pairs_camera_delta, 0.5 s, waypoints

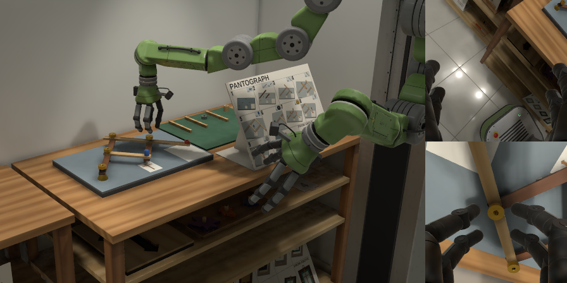R -216 -51 1987, -2 93 38, -38 34 -86, 34, tips 18 -25 146, 18 25 146, -18 25 146, -18 -25 146. L 107 82 1283, -63 55 54, 9 -64 76, 126, tips 18 74 147, 18 -74 147, -18 -74 147, -18 74 147. Base. Camera 809, 2 -93 -38

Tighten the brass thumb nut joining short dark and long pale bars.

R: position x=+0 y=+5 z=+2 rotation rx=+1.2 ry=-51.4 rz=-21.2 grip=-1 thumb thumb_x=+0 thumb_y=+0 thumb_z=+0 index index_x=+0 index_y=+0 index_z=+0 middle middle_x=+0 middle_y=+0 middle_z=+0 ring ring_x=+0 ring_y=+0 ring_z=+0 | L: position x=+0 y=+0 z=+0 | base forward=+0 left=+0 turn_left=+0.0
